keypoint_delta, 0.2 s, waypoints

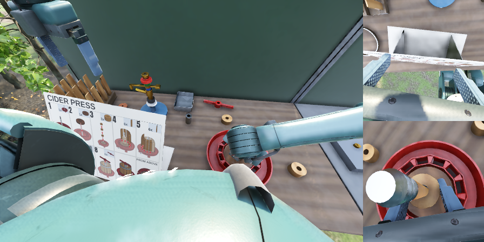R 221 424 223, 42 83 36, 65 0 -76, 49. L -262 167 321, 0 100 0, 93 0 -37, 110. Base. Head 22 50. Camera 535, 0 77 64, 100 0 0

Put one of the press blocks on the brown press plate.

R500513500506500493494500507 L500500500 B500500500 E500500
